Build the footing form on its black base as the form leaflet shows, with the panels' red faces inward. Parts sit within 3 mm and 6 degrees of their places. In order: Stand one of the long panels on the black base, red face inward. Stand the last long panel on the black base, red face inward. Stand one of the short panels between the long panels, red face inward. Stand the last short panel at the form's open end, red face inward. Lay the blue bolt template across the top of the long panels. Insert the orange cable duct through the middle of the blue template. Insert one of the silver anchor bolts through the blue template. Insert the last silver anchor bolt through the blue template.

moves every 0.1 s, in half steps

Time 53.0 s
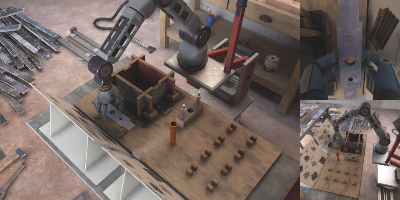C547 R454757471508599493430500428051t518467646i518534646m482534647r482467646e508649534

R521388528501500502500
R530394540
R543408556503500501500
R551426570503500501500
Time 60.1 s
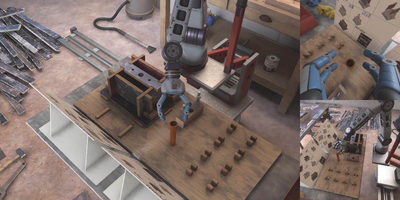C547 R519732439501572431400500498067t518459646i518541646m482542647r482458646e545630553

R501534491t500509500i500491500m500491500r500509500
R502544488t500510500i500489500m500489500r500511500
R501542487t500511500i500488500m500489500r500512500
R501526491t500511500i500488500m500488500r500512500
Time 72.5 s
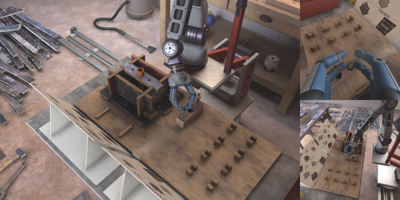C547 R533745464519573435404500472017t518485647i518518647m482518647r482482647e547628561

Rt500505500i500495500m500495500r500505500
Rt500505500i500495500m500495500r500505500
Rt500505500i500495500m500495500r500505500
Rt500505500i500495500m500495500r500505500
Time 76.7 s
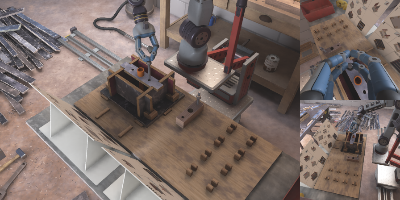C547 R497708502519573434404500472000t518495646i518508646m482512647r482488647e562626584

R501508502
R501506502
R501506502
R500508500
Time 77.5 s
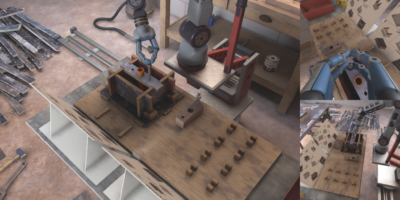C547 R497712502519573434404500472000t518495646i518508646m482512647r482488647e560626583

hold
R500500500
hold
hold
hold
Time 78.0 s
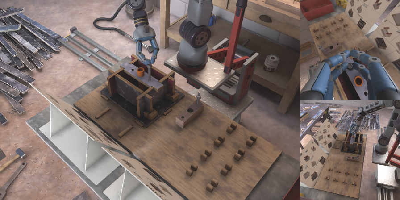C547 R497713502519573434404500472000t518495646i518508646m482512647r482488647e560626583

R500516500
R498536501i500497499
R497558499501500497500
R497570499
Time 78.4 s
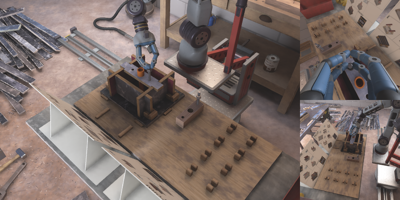C547 R496721502520573435404501472000t518495646i518508646m482512647r482488647e556626581

R497572499
R500564500
R500544500
R501526502
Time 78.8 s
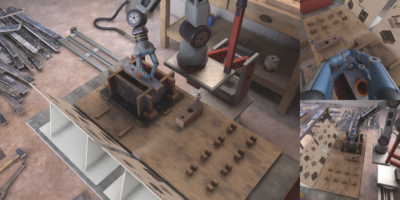C547 R496732502520573435404501472000t518495646i518508646m482512647r482488647e548626577

R501510502
hold
R500500500
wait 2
Rt500501499i500498499m500494498r500506498
Rt500495500i500503500m500499499r500501499
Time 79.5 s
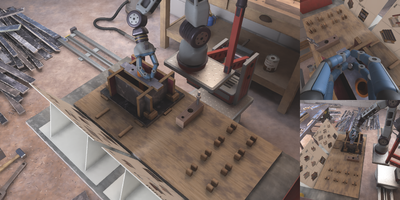C547 R496733502520573435404501472000t518494646i518508646m482512647r482488647e547626576

Rt500489500i500509500m500504499r500495499
Rt500488501i500510501m500506500r500494500
Rt500492500m500506500r500494499
Rm500504500r500497500
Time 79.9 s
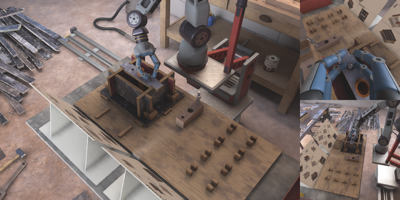C547 R496733502520573435404501472019t518482647i518517647m482518647r482483646e547626576

Rt500499500i500501500m500501500
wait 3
R500488500t500497500i500504500m500504500r500497500
R502474499502500499500t500493500i500507500m500507500r500493500
R517454495t500491500i500510500m500509500r500490500
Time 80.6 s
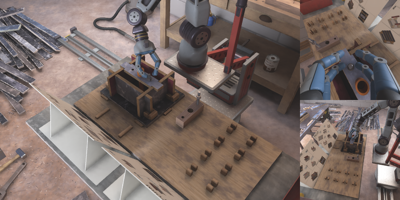C547 R496730502520574435404502473029t518477647i518522647m482522647r482478647e549626577

R538446486505500502500i500507500m500507500
R569456478510500504500r500496500
R592478470515500505500
R608496468517500504500
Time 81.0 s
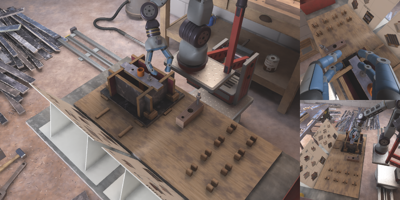C547 R511723497517579441404501473039t518472647i518528647m482528647r482472647e562626585

R610506467518500506500
R608514468516498506500
R605516467515498505500
R603522467515500505500
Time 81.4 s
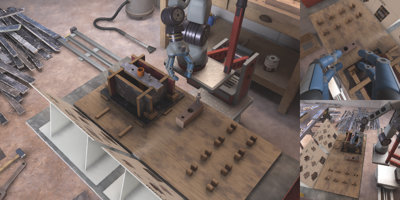C547 R533726491514586451404500472040t518472647i518528647m482528647r482472647e564627595

R599526467515500505500
R591532468514500503500
R576538470512500502500
R548536480
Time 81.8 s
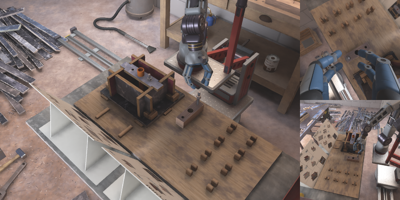C547 R550733485511590459404499472040t518472647i518528647m482528647r482472647e557626591

R522530491502500499500
R506518498
hold
hold
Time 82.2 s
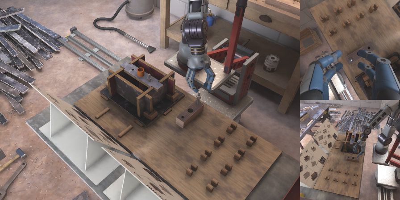C547 R552736484512591459404500472040t518472647i518528647m482528647r482472647e556626587

hold
R499508498t500504500i500496500m500497500r500503500
R501518497t500505500i500494500m500495500r500505500
R502536495t500505500r500505500
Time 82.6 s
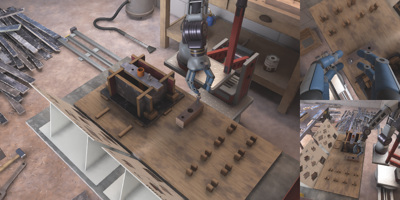C547 R552738484512590459404500472032t518476647i518524647m482525647r482475647e556626586

R501546493t500505500i500494500m500495500r500505500
R500542494t500505500i500494500m500495500r500505500
R500528496t500505500i500494500m500495500r500505500
R501514497t500505500i500494500m500495500r500505500
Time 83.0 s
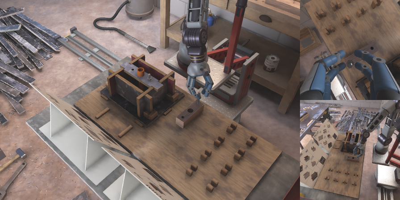C547 R552746483512590459404500472019t518482647i518517647m482519647r482481647e555626578

R500506500t500505500i500494500m500495500r500505500
Rt500505500i500494500m500495500r500505500
Rt500505500i500494500m500495500r500505500
Rt500505500i500494500m500495500r500505500
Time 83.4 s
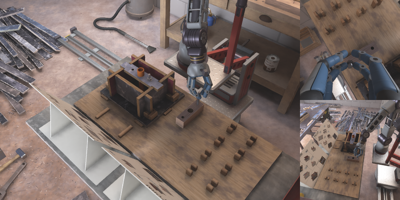C547 R552746483512590459404500472006t518489647i518510647m482514647r482487647e555626578

Rt500505500i500494500m500495500r500505500
Rt500505500i500494500m500499500r500501500
Rt500501500i500498499m500498499r500502499
Rt500503498i500494497m500492497r500508497
Rt500508496i500487493m500485494r500515494
Rt500513493i500481489m500479490r500521490
Rt500506497i500491495m500489495r500512495
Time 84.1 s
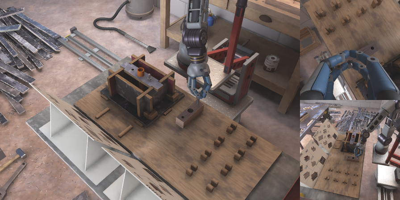C547 R552746483512590459404500472000t518494646i518504646m482511647r482489647e555626578

Rt500501499i500497499m500495498r500505498
R500494500i500498499
R500482500t500501499
R502458499
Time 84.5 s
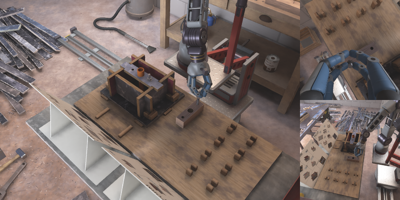C547 R552744483512590459404500472000t518492646i518505646m482512647r482488647e555626579

R502430499
R496410502
R491400504500502500500
R480404509502504499500
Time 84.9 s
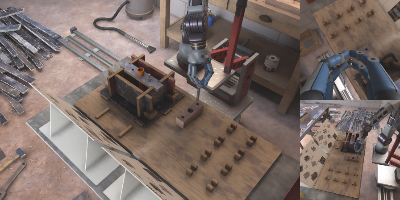C547 R551726483511590459404500473000t518492646i518505646m482512647r482488647e557626591

R468416516502508499500
R451432523500510500500
R437442531500512500500
R425450538501514502500
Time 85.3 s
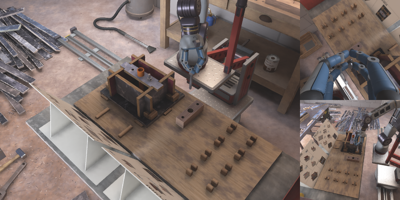C547 R540712489509590458402501480000t518492646i518505646m482512647r482488647e561627600

R416456542501516502500
R410462544500518500500
R406464546500520500500
R403464547501520502500t500503500i500496499
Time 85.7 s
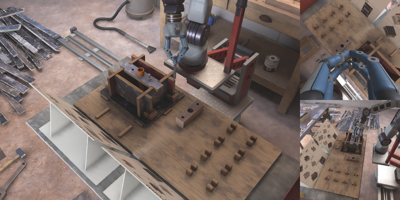C547 R522704498504590457400501493000t518492646i518505646m482512647r482488647e569629603

R403466547503520501500
R401470548503520501500t500503499
R401474548501520502500i500496498
R399482549501520502500
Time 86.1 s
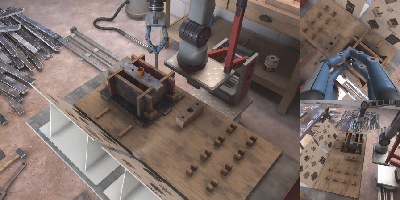C547 R502698507497590457400500506000t518492646i518505646m482512647r482488647e573628597

R399494549500520500500
R403508547500520500500
R412518544501518502500t500502499i500497499
R426528535503516501500
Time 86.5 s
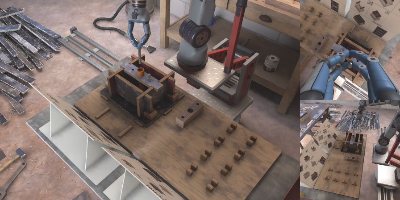C547 R483699517492590458402500519000t518492646i518505646m482512647r482488647e570627589

R442534527503512501500
R460536519501508502500i500497498
R477532512
R488526507500502500500
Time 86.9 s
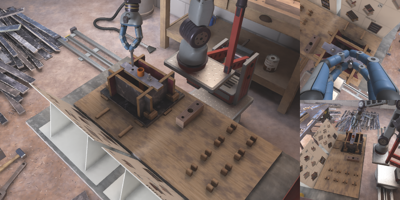C547 R475706520490591459403500524000t518492646i518505646m482512647r482488647e565626585

R496516502
R500508500i500496499
hold
hold
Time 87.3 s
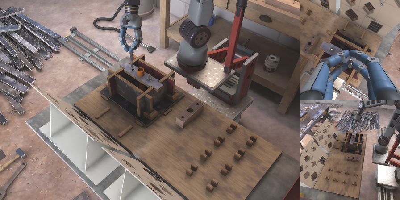C547 R475708520490591459403500524000t518492646i518505646m482512647r482488647e564626584

hold
hold
hold
hold
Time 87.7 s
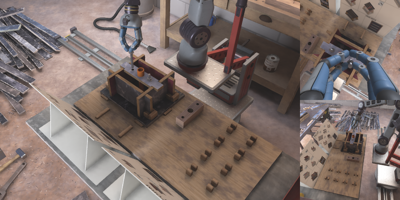C547 R475708520490591459403500524000t518492646i518505646m482512647r482488647e564626584

hold
hold
R500502500
R500506500
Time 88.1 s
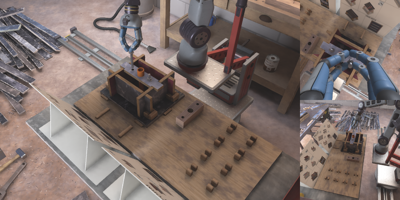C547 R475708520490591459403500524000t518492646i518505646m482512647r482488647e564626584

R500510500
R501508502
R501508502
R500506500
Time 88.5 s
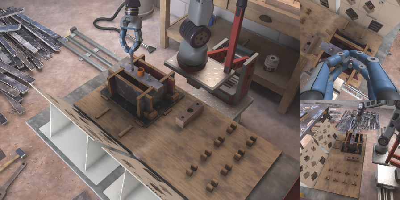C547 R475710520490591459403500524000t518492646i518505646m482512647r482488647e563626584

R500508500
R500510500
R500512500
R500512500
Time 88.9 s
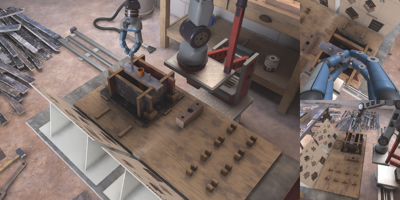C547 R475712520490591459403500524000t518492646i518505646m482512647r482488647e563626584

hold
hold
R500500500
hold
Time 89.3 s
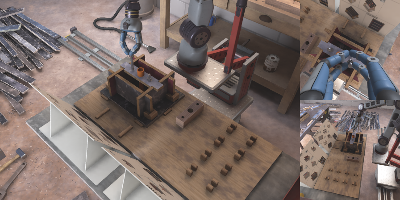C547 R475713520490591459403500524000t518492646i518505646m482512647r482488647e562626584

hold
hold
hold
R500516500i500497498
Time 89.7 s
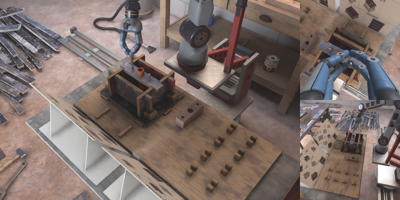C547 R475713520490591459403500524000t518492646i518505646m482512647r482488647e562626584

R500536500
R500558500
R502568499
R502572499501500502500i500496499
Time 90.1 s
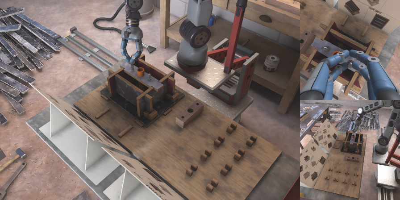C547 R475725520490591459403500524000t518492646i518505646m482512647r482488647e558626582

R500564500
R501544502
R501526502
R501510502
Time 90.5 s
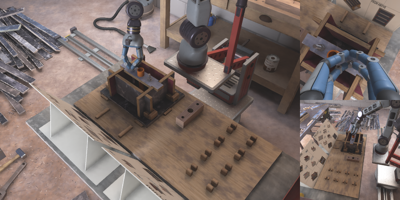C547 R475734520489591459403499524000t518492646i518505646m482512647r482488647e554626580

hold
R500500500
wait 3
Rt500501499i500498498m500495498r500505498
Rt500497500i500504500m500500499r500500499
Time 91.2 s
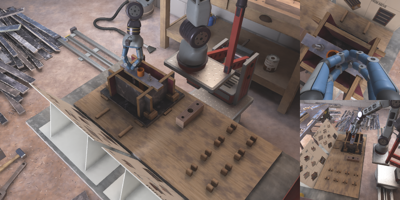C547 R475734520489591459403499524000t518492646i518505646m482512647r482488647e553626580

Rt500492501i500511501m500504500r500496500
Rt500491501i500512501m500506500r500494500
Rr500494500
Rr500497500
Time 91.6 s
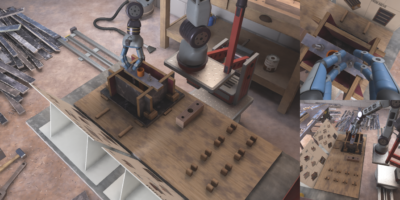C547 R475734520489591459403499524018t518483647i518517647m482517647r482482647e553626580

hold
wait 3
R500488500t500497500i500503500m500502500r500497500
R500472500t500495500i500505500m500505500r500495500
R501446502
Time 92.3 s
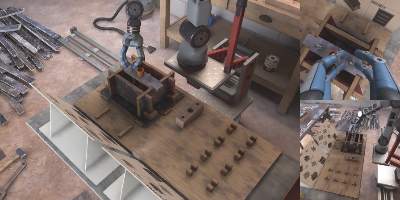C547 R475731520489591459403499524024t518480647i518520647m482520647r482480647e555626580

R500424506
R505406522
R508402536
R513410547
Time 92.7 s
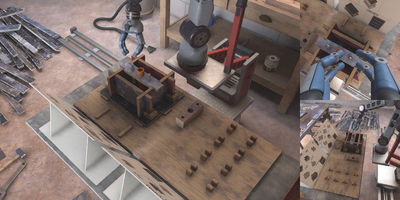C547 R476714524489591459403499524029t518477647i518523647m482523647r482477647e565626584

R513424547
R509446537
R506466524
R502484510
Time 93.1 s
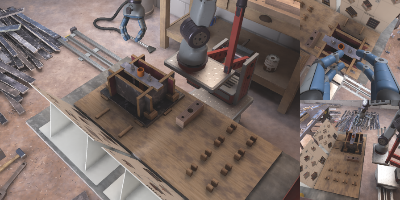C547 R478702532489591459403499524029t518477647i518523647m482523647r482477647e573627586

hold
hold
hold
hold
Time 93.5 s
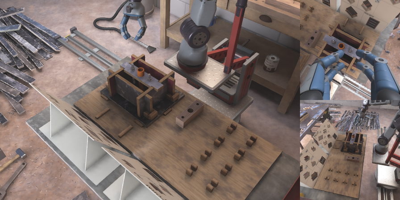C547 R478701532489591459403499524029t518477647i518523647m482523647r482477647e573627586

hold
hold
hold
hold
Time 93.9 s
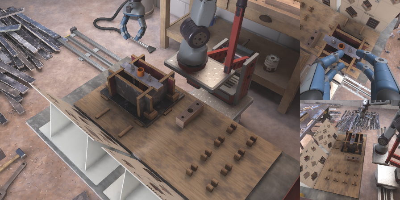C547 R478701532489591459403499524029t518477647i518523647m482523647r482477647e573627586

done
